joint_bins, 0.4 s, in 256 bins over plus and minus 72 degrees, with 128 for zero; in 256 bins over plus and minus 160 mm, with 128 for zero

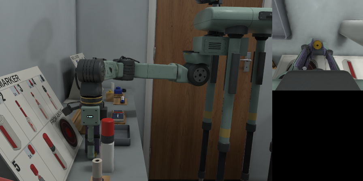R joints -16 93 -85 69 91 -96 -100, 631 485 24, 0 0 -100, -9 100 0, 26. Torso joints 574. Base. Camera 490 1203 359, 1 -98 -20, -100 -2 3

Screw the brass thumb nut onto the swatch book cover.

136 135 134 138 134 121 121 29 128 128 128 128
